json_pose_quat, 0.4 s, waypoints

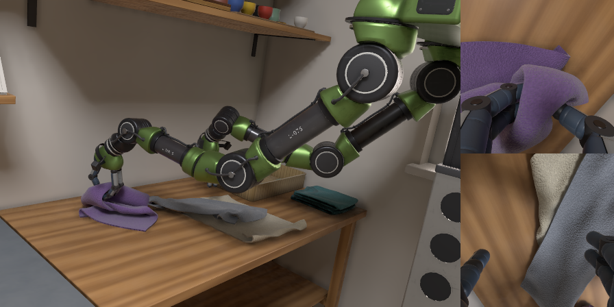R 691 48 102, 9 0 -100, -97 24 -8, 112, tips 0 -66 146, 12 64 147, -12 64 147. L 762 400 73, 14 0 -99, 90 41 13, 5, tips 0 10 142, 12 -12 145, -12 -13 145. Base. Camera -284 1066 533, 63 -74 -23, -73 -67 13
{"right": {"position": [0.691, 0.048, 0.102], "rotation": [0.033, -0.617, 0.786, -0.027], "gripper": 0.112, "thumb": [0.000, -0.066, 0.146], "index": [0.012, 0.064, 0.147], "middle": [-0.012, 0.064, 0.147]}, "left": {"position": [0.762, 0.400, 0.073], "rotation": [0.060, 0.541, 0.838, 0.037], "gripper": 0.005, "thumb": [0.000, 0.010, 0.142], "index": [0.012, -0.012, 0.145], "middle": [-0.012, -0.013, 0.145]}, "base": [0.000, 0.000, 0.000]}

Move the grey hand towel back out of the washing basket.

{"right": {"gripper": 0.113}, "left": {"position": [0.761, 0.371, 0.072], "rotation": [0.060, 0.540, 0.839, 0.038], "gripper": 0.000, "thumb": [0.000, -0.008, 0.133], "index": [0.012, 0.003, 0.138], "middle": [-0.012, 0.003, 0.138]}, "base": [0.001, 0.024, 0.000]}
